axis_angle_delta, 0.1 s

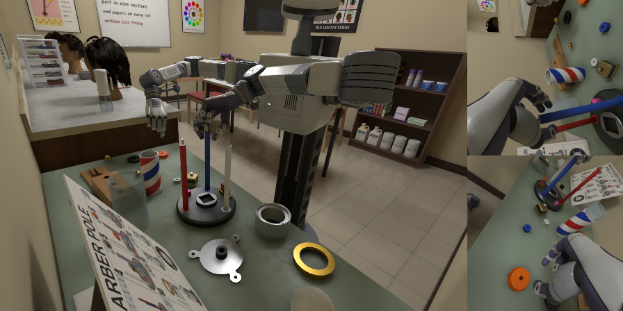R 420 -380 107, 6 -3 -100, 38 93 0, 15, tips 15 25 124, 16 68 125, 6 43 74, -10 40 66, -22 39 59. L 475 -40 212, 66 25 -71, -35 94 0, 29, tips 16 -25 124, 24 -68 126, 6 -69 125, -10 -41 66, -22 -39 60. Base. Camera 932 446 470, -69 -58 -44, -66 75 5

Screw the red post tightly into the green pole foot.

right position: 0.0 0.0 0.0; thumb: 0.0 0.0 0.0; index: 0.0 0.0 0.0; middle: 0.0 0.0 0.0; ring: 0.0 0.0 0.0; little: 0.0 0.0 0.0
left position: 0.0 0.0 0.0; gripper: 2.7; thumb: -0.1 -0.2 0.0; index: 0.0 0.3 0.0; middle: 0.0 0.2 0.0; ring: 0.0 0.0 0.0; little: 0.0 0.0 0.0
